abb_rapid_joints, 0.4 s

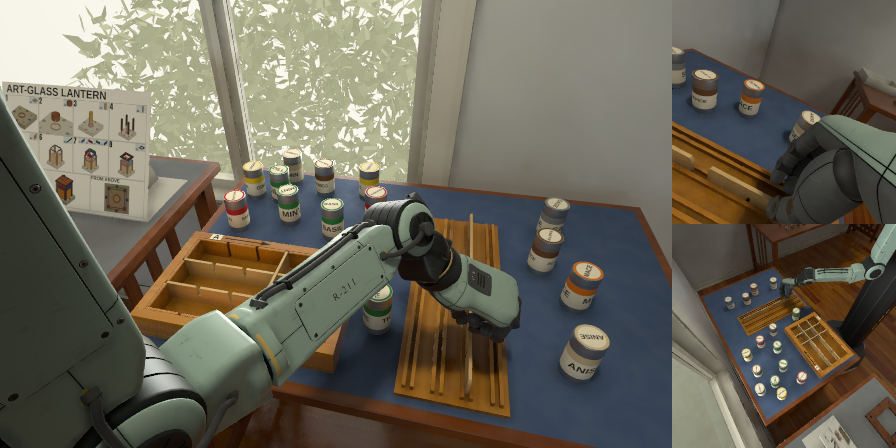R joints 17 -4 95 -29 -63 73, 512 -210 76, 24 5 -97, 20 -98 0, 14, tips 19 39 149, 31 72 150, 9 72 150, -14 48 79. Torso joints 819. Base. Camera 18 -219 622, 71 36 -61, 43 -90 -3
MoveAbsJ [17.2,-4.1,95.0,-29.3,-63.5,73.1], vmax, fine, tool0;
g_MoveTo 13.9;
Set_thumb [19.4,39.4,149.2];
Set_index [30.7,72.4,150.2];
Set_middle [8.6,72.4,149.7];
Set_ring [-13.7,48.1,79.3];
Set_torso [819.4];
Set_base [0.0,0.0,0.0];

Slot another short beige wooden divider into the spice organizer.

MoveAbsJ [17.2,-3.6,90.9,-30.3,-60.3,75.2], vmax, fine, tool0;
g_MoveTo 12.8;
Set_thumb [19.4,40.9,148.7];
Set_index [30.7,70.9,149.7];
Set_middle [8.6,71.4,149.6];
Set_ring [-13.7,48.1,79.4];
